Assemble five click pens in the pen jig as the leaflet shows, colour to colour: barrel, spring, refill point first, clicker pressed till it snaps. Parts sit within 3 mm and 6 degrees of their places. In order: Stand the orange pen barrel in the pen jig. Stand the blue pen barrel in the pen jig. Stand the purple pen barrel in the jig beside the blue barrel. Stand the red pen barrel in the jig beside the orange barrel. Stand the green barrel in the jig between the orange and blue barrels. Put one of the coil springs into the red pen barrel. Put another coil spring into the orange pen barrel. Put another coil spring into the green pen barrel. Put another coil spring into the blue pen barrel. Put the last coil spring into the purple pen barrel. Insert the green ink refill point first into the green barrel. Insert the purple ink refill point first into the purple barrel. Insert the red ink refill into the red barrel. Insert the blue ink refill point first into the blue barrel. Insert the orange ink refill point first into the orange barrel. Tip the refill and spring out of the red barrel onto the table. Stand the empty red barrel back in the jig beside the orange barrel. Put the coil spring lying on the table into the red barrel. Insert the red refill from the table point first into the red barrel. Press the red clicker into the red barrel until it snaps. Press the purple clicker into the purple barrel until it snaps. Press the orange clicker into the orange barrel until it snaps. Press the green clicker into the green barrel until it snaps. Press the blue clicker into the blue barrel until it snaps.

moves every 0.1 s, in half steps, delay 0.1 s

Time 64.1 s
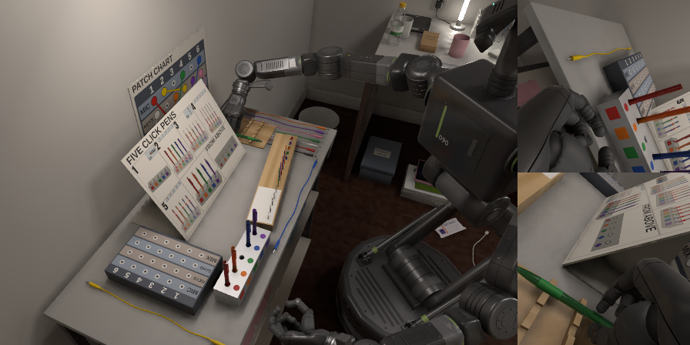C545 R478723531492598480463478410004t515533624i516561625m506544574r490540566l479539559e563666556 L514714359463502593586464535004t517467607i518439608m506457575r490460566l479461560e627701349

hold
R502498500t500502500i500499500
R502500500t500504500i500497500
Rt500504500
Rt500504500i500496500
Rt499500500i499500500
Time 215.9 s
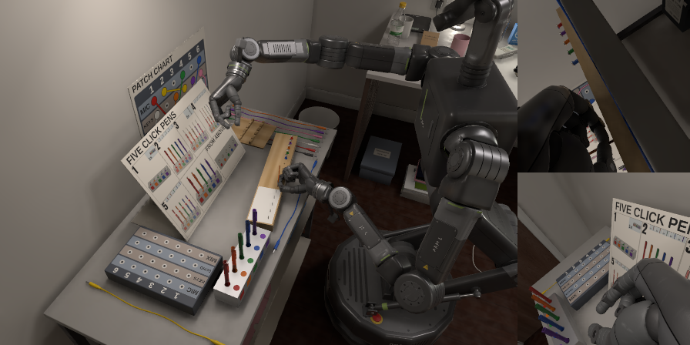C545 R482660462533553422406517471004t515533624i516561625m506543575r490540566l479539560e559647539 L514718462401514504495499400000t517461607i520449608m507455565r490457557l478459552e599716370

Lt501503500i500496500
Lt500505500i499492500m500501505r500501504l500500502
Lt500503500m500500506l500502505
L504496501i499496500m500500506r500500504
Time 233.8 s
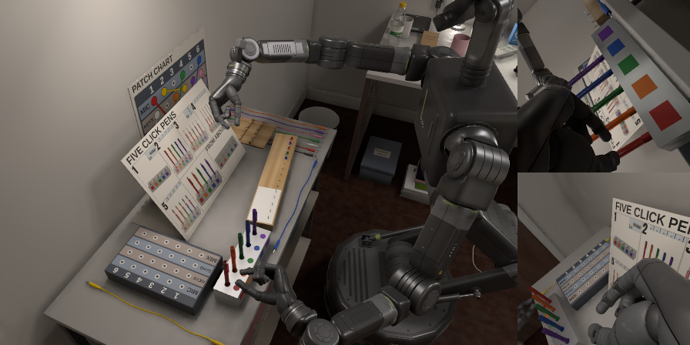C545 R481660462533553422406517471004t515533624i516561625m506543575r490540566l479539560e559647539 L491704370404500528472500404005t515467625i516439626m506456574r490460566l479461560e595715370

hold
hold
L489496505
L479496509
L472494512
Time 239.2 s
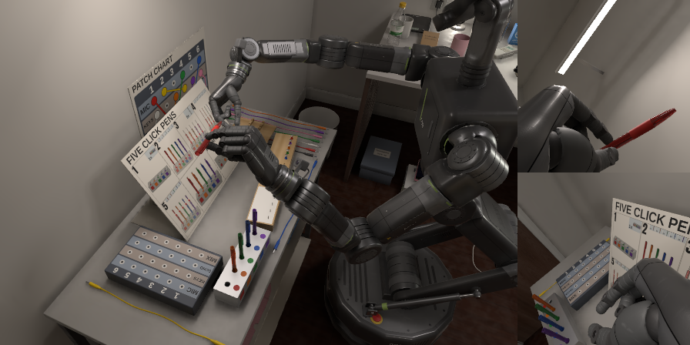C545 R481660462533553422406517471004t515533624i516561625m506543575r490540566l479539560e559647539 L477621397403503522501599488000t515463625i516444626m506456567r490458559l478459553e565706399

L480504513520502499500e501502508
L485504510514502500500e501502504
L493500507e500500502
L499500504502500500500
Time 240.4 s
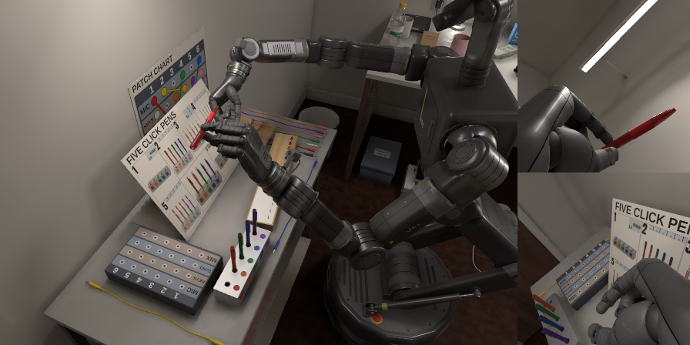C545 R481660462533553422406517471004t515533624i516561625m506543575r490540566l479539560e559647539 L477617398404486524488599508000t515463625i516444626m506456567r490458559l478459553e568707393

L540456491508498529500e479498580
L550452491507498537500e473490611
L560452488508498542500
L565454485510498544500e477476594
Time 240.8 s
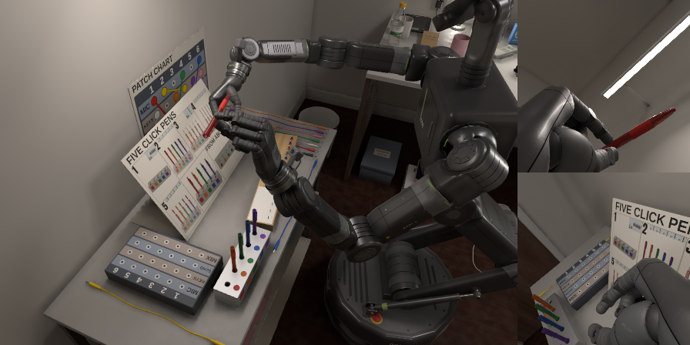C545 R481660462533553422406517471004t515533624i516561625m506543575r490540566l479539560e559647539 L484608396409466522468594513000t515463625i516444626m506456567r490458559l478459553e565706403

L567460483510498542500e485480567
L569464481510498542500e488482545
L571468481510498542500e491486533
L573474484510498542500e493488523
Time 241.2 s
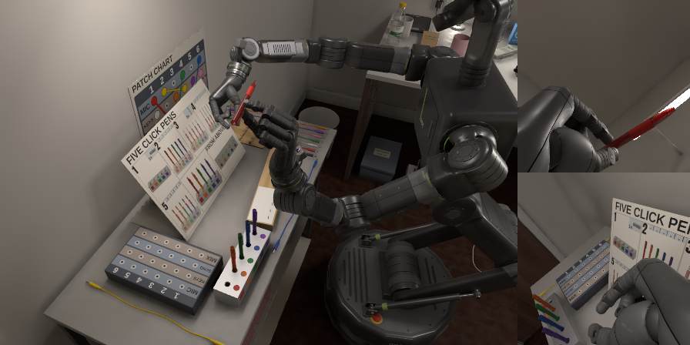C545 R482660462533553422406517471004t515533624i516561625m506543575r490540566l479539560e559647539 L497599392422440517443580519000t515463625i516444626m506456567r490458559l478459553e562703418

L573480484510496542500e496492516
L575486482510498542500e497494510
L575490482510498542500e497494504
L577496484510498544500e498498500
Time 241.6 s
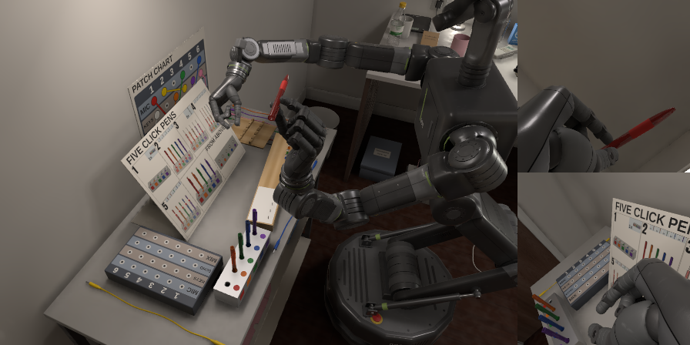C545 R482660462533553422406517471004t515533624i516561625m506543575r490540566l479539560e559647539 L512595388441420511423559523000t515463625i516444626m506456567r490458559l478459553e562701421

L575502484510498542500e499500496
L573508486510498542500e498496502
L575512486510498542500e493484523
L575516486510498542500e486472543
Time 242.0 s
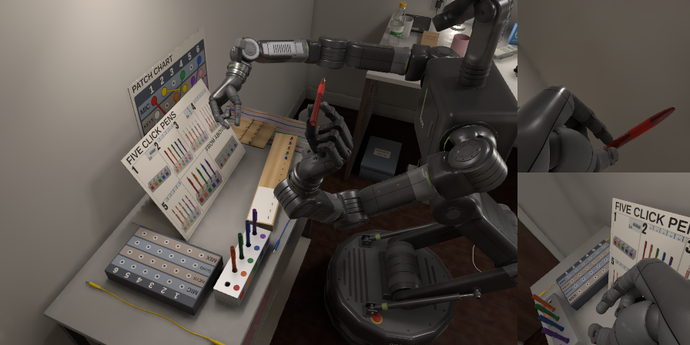C545 R481660462533553422406517471004t515533624i516561625m506543575r490540566l479539560e559647539 L527595384466406503409533525000t515463625i516444626m506456567r490458559l478459553e562701421

L573522486508498542500e483464552
L568528487508498544500e482456554
L554524489507498535500e486460544
L529512496e493476525
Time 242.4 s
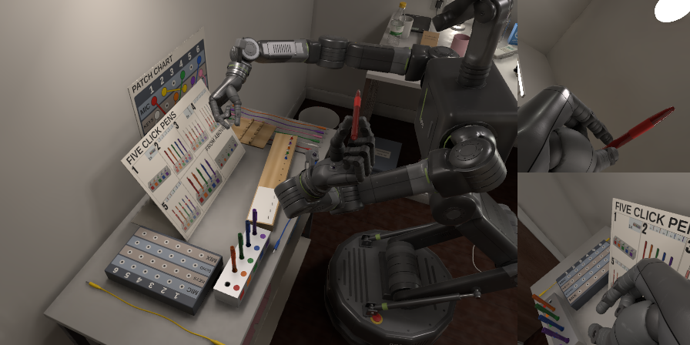C545 R481660462533553422406517471004t515533624i516561625m506543575r490540566l479539560e559647539 L542599380494400496403505525000t515463625i516444626m506456567r490458559l478459553e559695430

Le497492508
hold
hold
hold
hold
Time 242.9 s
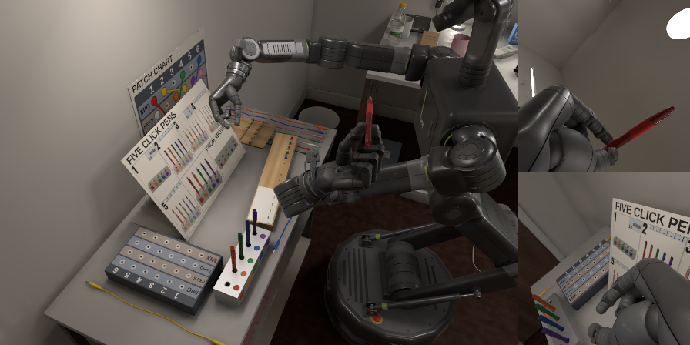C545 R482660462533553422406517471004t515533624i516561625m506543575r490540566l479539560e559647539 L546601380502400494403497525000t515463625i516444626m506456567r490458559l478459553e558692434

L504498501e495478520
Le490456541
Le487442551
Le488440547
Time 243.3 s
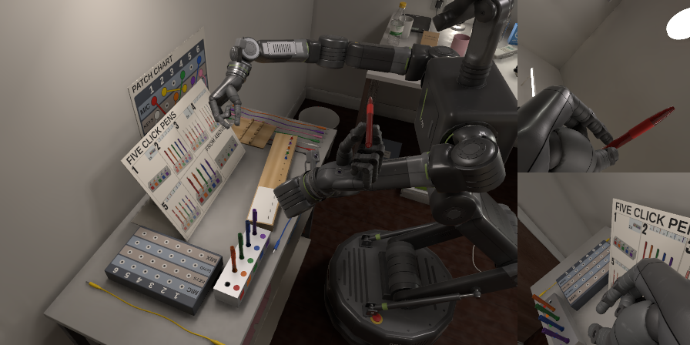C545 R482660462533553422406517471004t515533624i516561625m506543575r490540566l479539560e559646539 L546601379502400494403497525000t515463625i516444626m506456567r490458559l478459553e557688437

Le488436543
Le491436535
L492492503499500494500
L469480508495502479500
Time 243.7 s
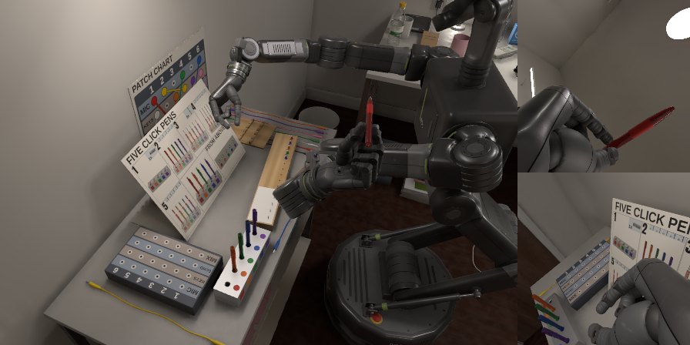C545 R481660462533553422406517471004t515533624i516561625m506543575r490540566l479539560e559647539 L546601380502400494403497525000t515463625i516444626m506456567r490458559l478459553e555676446

L446472513492502467500
L436470513491502462500
L433474515491502460500
L433478517490502458500
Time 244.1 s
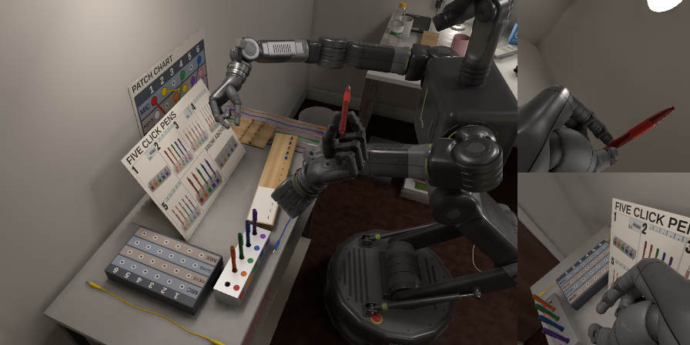C545 R481660462533553422406517471004t515533624i516561625m506543575r490540566l479539560e559647539 L534596382480402500405519525000t515463625i516444626m506456567r490458559l478459553e555676446

L433484517490502458500
L435490517489502460500
L433496517489502460500
L433500519489502460500
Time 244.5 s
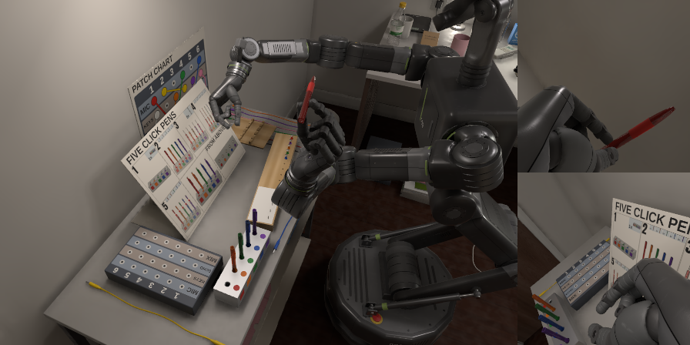C545 R482660462533553422406517471004t515533624i516561625m506543575r490540566l479539560e559647539 L521594386457410506413543525000t515463625i516444626m506456567r490458559l478459553e556681443

L433504519491502460500
L433510519492502458500
L435514519490502458500
L437520518489502460500
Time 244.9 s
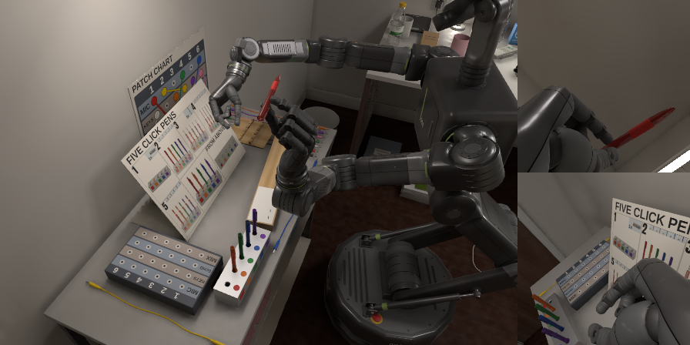C545 R481660462533553422406517471004t515533624i516561625m506543575r490540566l479539560e559647539 L504596390432428513431569522000t515463625i516444626m506456567r490458559l478459553e557685440

L437524518489502460500
L439530518489502460500
L441534518490502458500
L445538517489502460500
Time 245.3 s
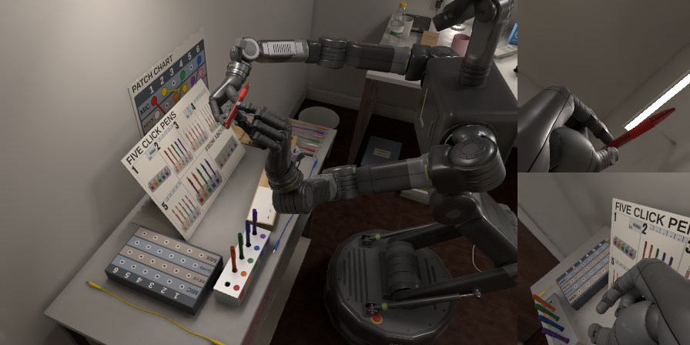C545 R481660462533553422406517471004t515533624i516561625m506543575r490540566l479539560e559647539 L490603394415450519453587517000t515463625i516444626m506456567r490458559l478459553e558691436

L447542517489502460500
L451546518489502460500
L455550516490502458500
L460554515489502460500
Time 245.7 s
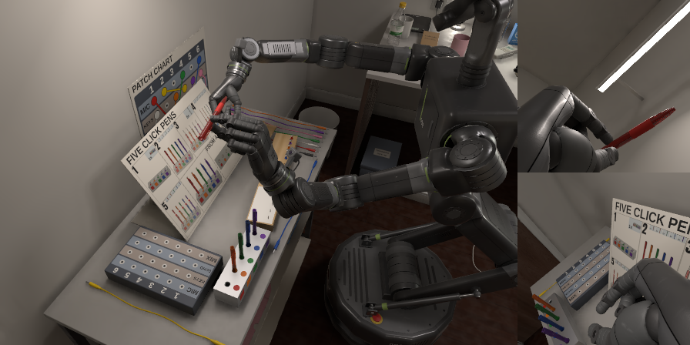C545 R481660462533553422406517471004t515533624i516561625m506543575r490540566l479539560e559647539 L479613397406476523478597510000t515463625i516444626m506456567r490458559l478459553e559695430

L462558515489502460500e501506496
L466560513489502460500
L470562514492502458500
L476562511490502458500
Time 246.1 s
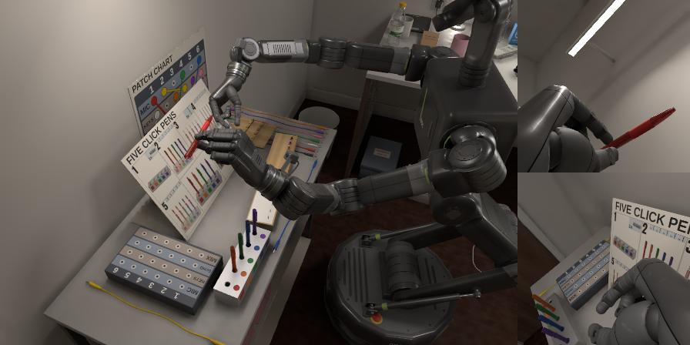C545 R481660462533553422406517471004t515533624i516561625m506543575r490540566l479539560e559647539 L471626400403505525506600504000t515463625i516444626m506456567r490458559l478459553e560697428

L481566509489502460500e502500498
L485568508489502460500
L489570509489502460500
L495570507489502460500
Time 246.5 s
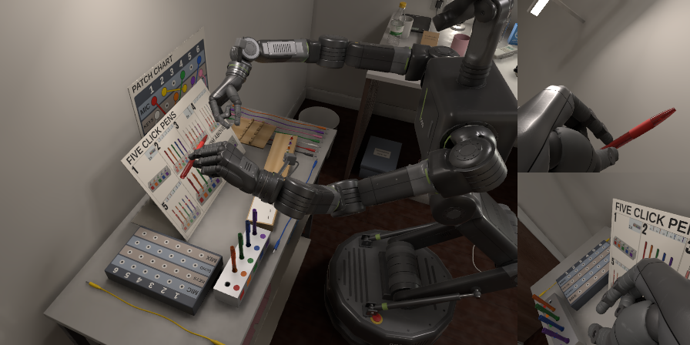C545 R482660462533553422406517471004t515533624i516561625m506543575r490540566l479539560e559646539 L467641402409533525533594497000t515463625i516444626m506456567r490458559l478459553e560697428

L499570506489502460500
L505570505489502460500e499502494
L510570503490502458500
L514568502490502458500
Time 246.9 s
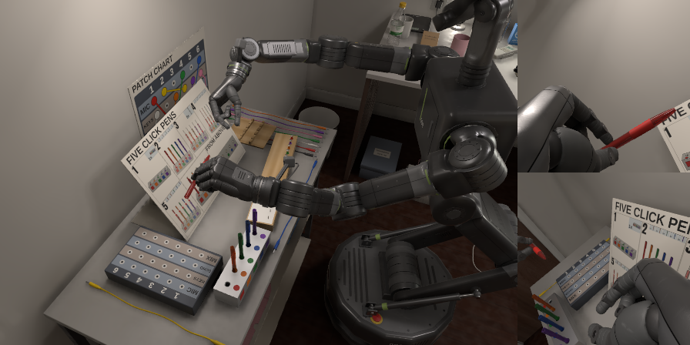C545 R481660462533553422406517471004t515533624i516561625m506543575r490540566l479539560e559647539 L467655403420555524554584490000t515463625i516444626m506456567r490458559l478459553e561699426

L518566498489502460500e507516465
L524566499489502460500e512528443
L525556497490502466500e514526441
L516530498e507514465
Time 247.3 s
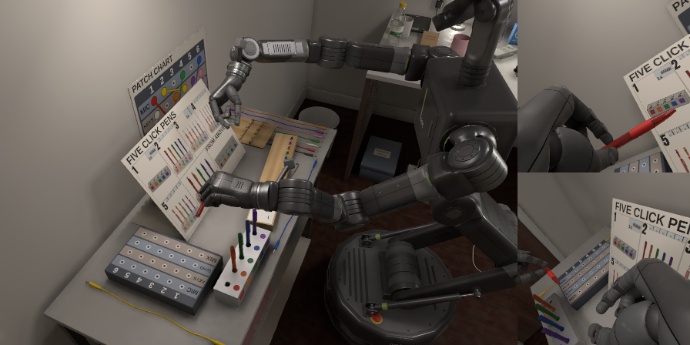C545 R482660462533553422406517471004t515533624i516561625m506543575r490540566l479539560e559647539 L471672403441578519577562484000t515463625i516444626m506456567r490458559l478459553e562702420

L506506501e502502486
L502498502500500498500
hold
hold
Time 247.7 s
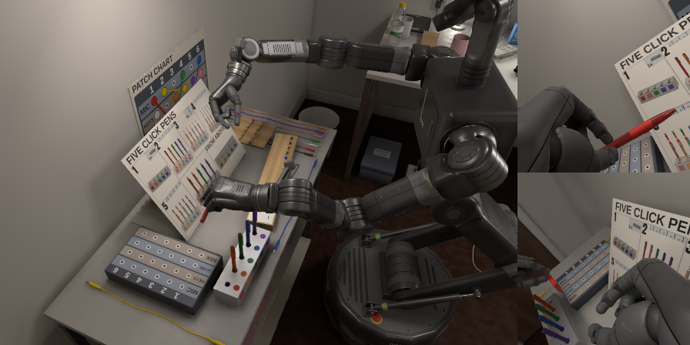C545 R481660462533553422406517471004t515533624i516561625m506543575r490540566l479539560e559647539 L473674402445582518580558482000t515463625i516444626m506456567r490458559l478459553e563704415

R511498508497502494500 L499484510499502494500e490490485
R518500515494502485500 L495470520498502488500e478476467
R527502526491504477500 L490456529495502477500t500493498e462456450
R534502531490506470500 L489448539492502473500e455440447
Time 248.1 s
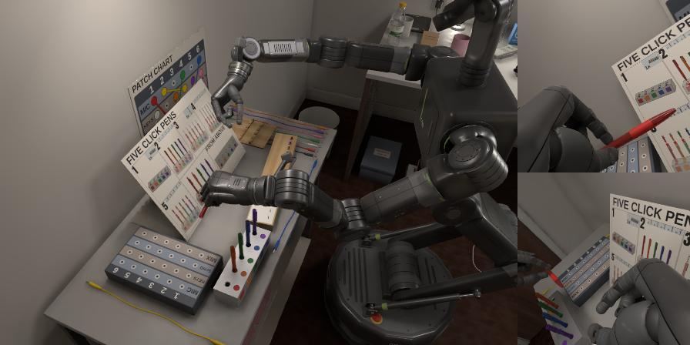C545 R483660463535550421406521472004t515533624i516561625m506543575r490540566l479539560e559647541 L472672404449584518582554481000t515463625i516444626m506456567r490458559l478459553e561702412

R541504538489508464500 L501446555486498472500e458438456
R545504538487508462500 L519454571481492477500e470450468
R545504538487506462500 L544478579477484491500e494488473
R545504538487506462500 L560504579475480505500e515520476
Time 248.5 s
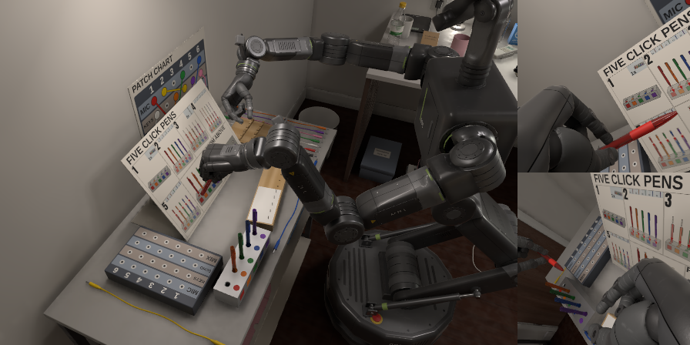C545 R491661470541533415413542474004t515533624i516561625m506543575r490540566l479539560e563650551 L473663416466594507591535480000t515463625i516444626m506456567r490458559l478459553e553691404

R545504538487506462500 L568530582476482513500e528542486
R545504538487508462500 L563542585480486513500e533548507
R545506538487508462500 L549560585490494511500e533548507
R545504537487506462500 L533568581499502506500e534542499
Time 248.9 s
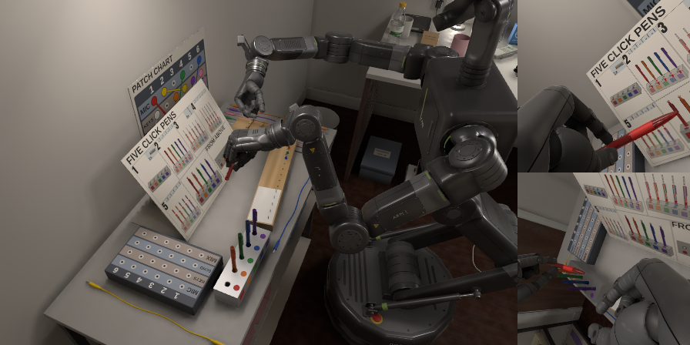C545 R500661477542513410425561474004t515533624i516561625m506543575r490540566l479539560e568654561 L485669431459590488591540485000t515463625i516444626m506456567r490458559l478459553e558697401

R546506535485506462500 L522580574506508501500e538544501
R546504535485506462500 L515582571512514498500e539540497
R547506537487506462500 L509588568517516496500e538536489
R547502537487506462500 L501590565519518495500e538534491
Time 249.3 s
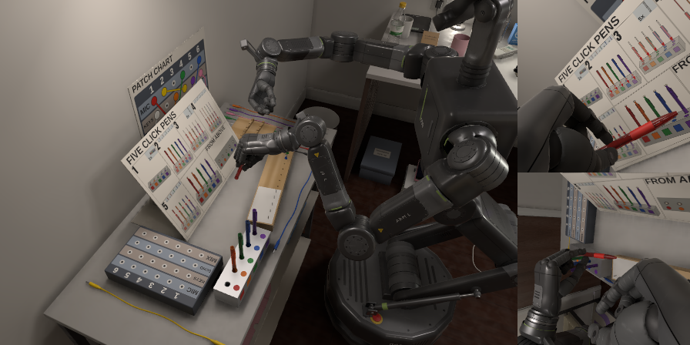C545 R509662485539493408442576470004t515533624i516561625m506543575r490540566l479539560e574658570 L489685447457590495589541481000t515463625i516444626m506456567r490458559l478459553e565706401

R546504535487506462500 L496592560519520493500
R544504534487508464500 L490594557521524491500
R540504530488506468500e538524531 L489590553523524491500
R535502525490504472500e533524525 L488590547524522489500
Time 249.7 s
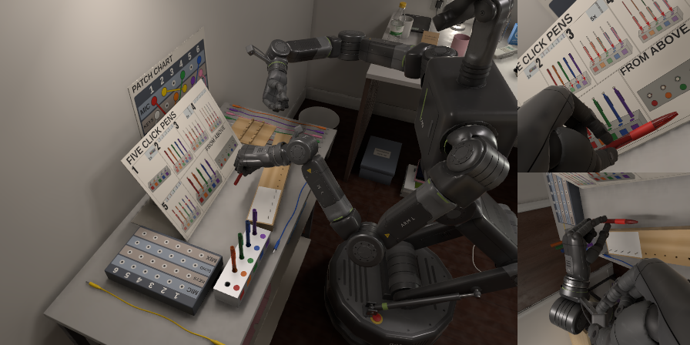C545 R516662491531478408459585466004t515533624i516561625m506543575r490540566l479539560e583661579 L489701458462592510589539475000t515463625i516444626m506456567r490458559l478459553e572712400

R526502516493502479500e524520515 L490576531523516491500
R519500511496502485500e517514510 L492562515523510491500
R512498504 L494540501525504491500
L497522494526502489500
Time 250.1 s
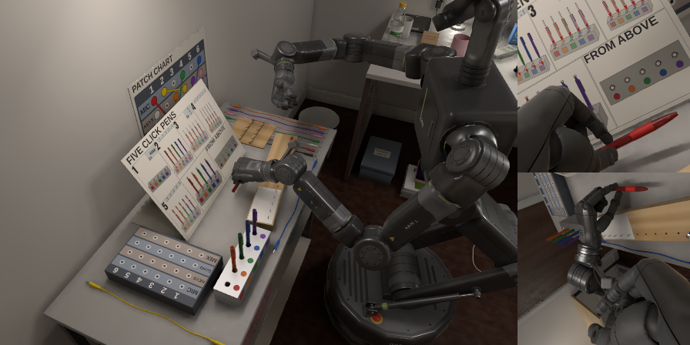C545 R521662495524468408472588462004t515533624i516561625m506543575r490540566l479539560e588665583 L487717466471591529588537471000t515463625i516444626m506456567r490458559l478459553e578716400

L496504487528500490500
L498496488530500490500
L498492488532500488500t502493498
L498492488530500488500
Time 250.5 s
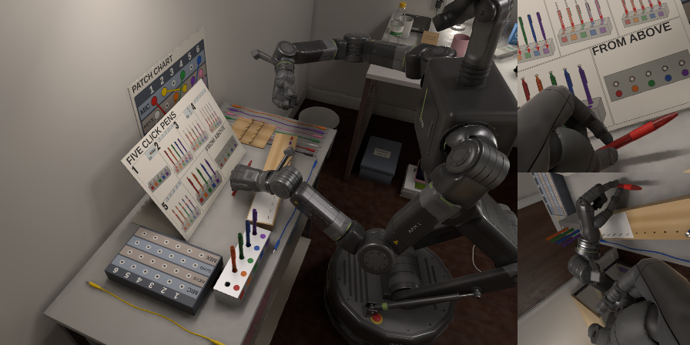C545 R522662496524468408473588462004t515533624i516561625m506543575r490540566l479539560e589665583 L486720465479585548591535478000t515463625i516444626m506456567r490458559l478459553e580717398

L498492488528500490500
L497492490525500491500
L499496492519500493500
L499496494513500494500
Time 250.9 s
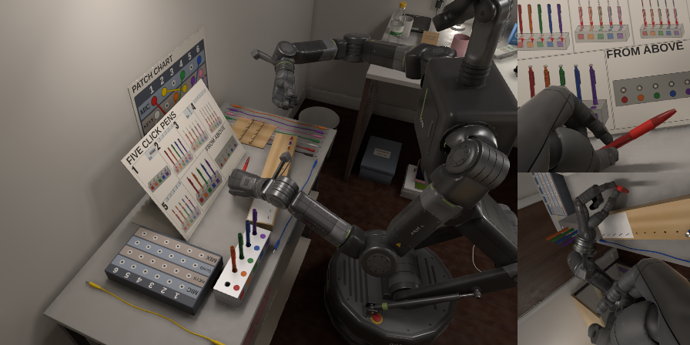C545 R522662496524468408473588462004t515533624i516561625m506543575r490540566l479539560e589665583 L485719464485576563593532484000t515463625i516444626m506456567r490458559l478459553e581718397

L500496498506500497500
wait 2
L502498498
hold
R503498496 L503498496
R501498496 L503500496
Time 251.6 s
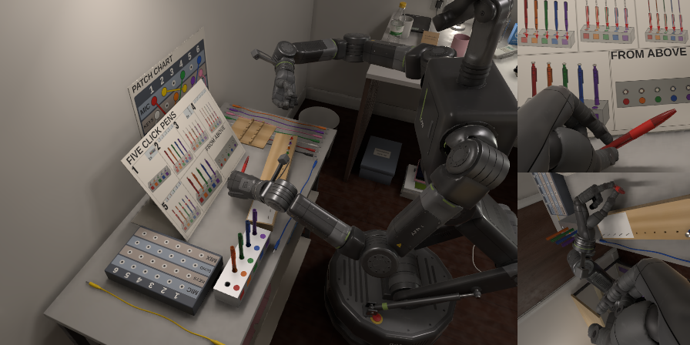C545 R522662496524468408473588462004t515533624i516561625m506543575r490540566l479539560e589665583 L485718464486574566594530485000t515463625i516444626m506456567r490458559l478459553e581718396

hold
hold
R502498498
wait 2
L500496498502500500500
R502498498 L499494496505500497500
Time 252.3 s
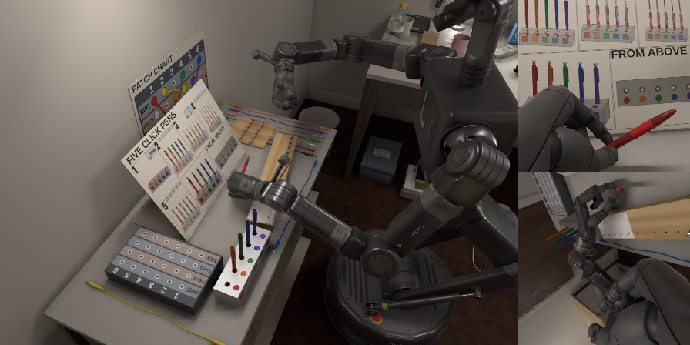C545 R522662495524468408473588462004t515533624i516561625m506543575r490540566l479539560e588665583 L485719463486574566594530485000t515463625i516444626m506456567r490458559l478459553e581718396

L497492490517500492500
L496492487526500489500
L501498494508500497500
L505500507485500508500
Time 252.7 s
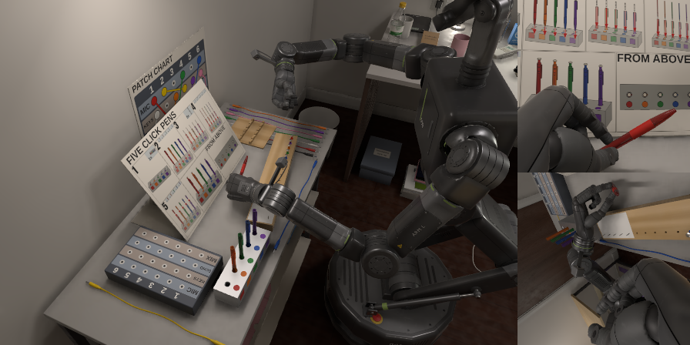C545 R522663495524468408473588462004t515533624i516561625m506543575r490540566l479539560e588665583 L485718462489568573595528488000t515463625i516444626m506456567r490458559l478459553e581718396

L507502509479500509500
L503500506487500504500
hold
hold
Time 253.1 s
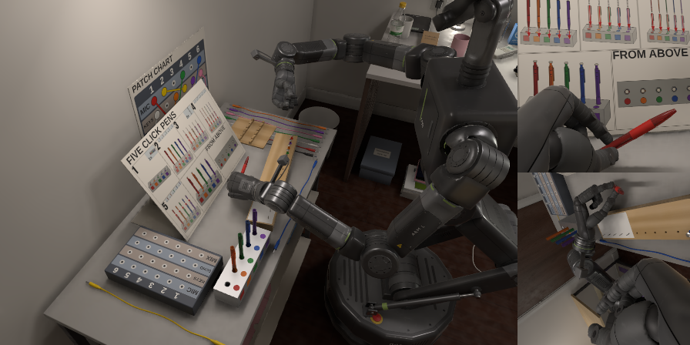C545 R522663495524468408473588462004t515533624i516561625m506543575r490540566l479539560e589665583 L485718463487574567594530486000t515463625i516444626m506456567r490458559l478459553e581718396

L502498498
hold
hold
L501496496506500499500
L501496492515500496500
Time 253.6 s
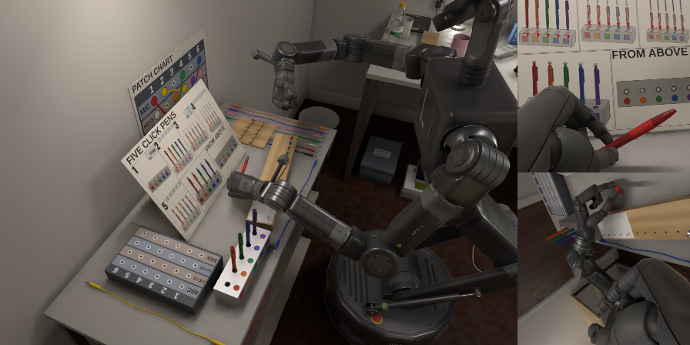C545 R522663495524468408473588462004t515533624i516561625m506543575r490540566l479539560e589665583 L485718463487574566594530485000t515463625i516444626m506456567r490458559l478459553e581718396

L498494486525500491500
L498492486528500490500
L499494496508500497500
L505500507483500508500
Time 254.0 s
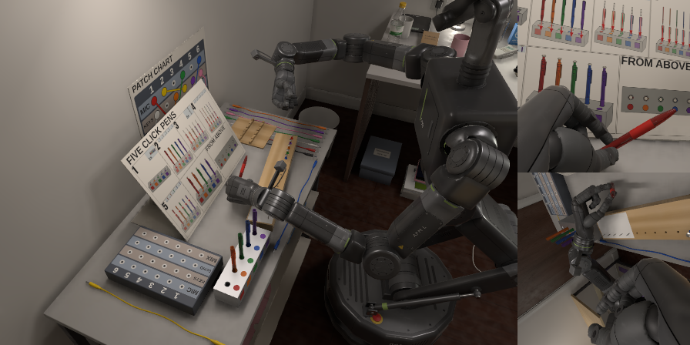C545 R522663495524468408473588462004t515533624i516561625m506543575r490540566l479539560e589665583 L485717462491563577596526490000t515463625i516444626m506456567r490458559l478459553e582718395

L506502513474500511500
L505502509479500509500
L503500505487500504500
hold
